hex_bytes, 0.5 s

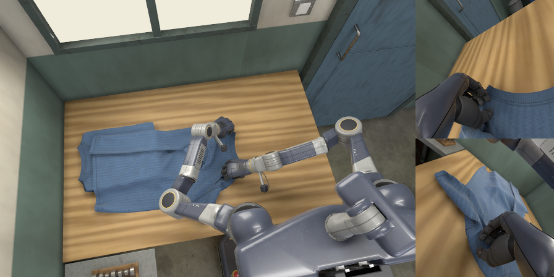R 122 1291 359, -18 98 0, -98 -18 0, 13, tips 15 33 124, 21 61 125, 4 60 125, -12 62 122, -28 64 109. L 107 1290 566, 8 99 7, -76 10 -64, 13, tips 15 -33 124, 21 -60 125, 4 -61 125, -13 -62 122, -28 -63 109. Base. Camera 1314, 1 92 39, 100 -2 0

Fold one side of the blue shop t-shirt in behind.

7FD7F584B800800800DD1800800800800800800800800800800800800800800800802805854800800800DCF800800800800800800800800800800800800800800800800800800
